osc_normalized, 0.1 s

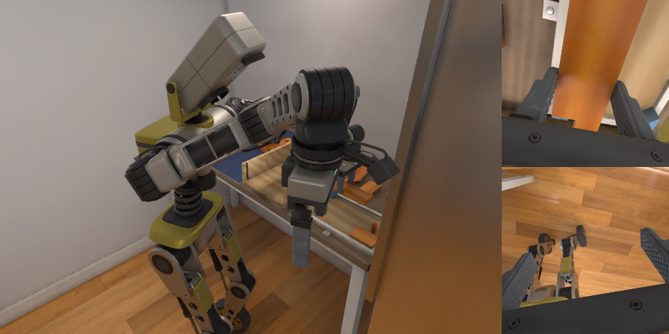R 454 -327 427, 0 0 -100, 0 -100 0, 110. L 439 321 98, 0 0 -100, -43 -90 0, 55. Base. Camera 523 -689 748, -36 79 -50, 92 40 -4

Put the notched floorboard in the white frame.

[0.000, 0.000, 0.000, 0.000, 0.000, 0.000, -1.00, 0.000, -0.001, -0.004, -0.003, -0.004, 0.002, 0.17, 0.000, 0.000, 0.000]
